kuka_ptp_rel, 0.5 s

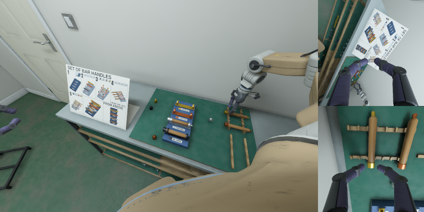R joints 97 74 -124 68 -64 12 -48, 306 -623 869, 0 0 -100, -70 72 0, 29, tips 0 -23 146, 0 23 146. L joints 121 71 -108 119 -46 7 -46, 462 271 1131, 55 -51 -67, 77 0 64, 14, tips 0 16 146, 0 -15 147. Torso joints 544. Base. Head -26 49. Camera 88 -35 1411, 59 -29 -75, -44 -90 0

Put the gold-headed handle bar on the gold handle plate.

R: PTP_REL {A1 0.01, A2 -0.17, A3 0.16, A4 0.32, A5 -0.10, A6 -0.18, A7 0.44}
R: GRIP(28.8)
L: GRIP(13.7)
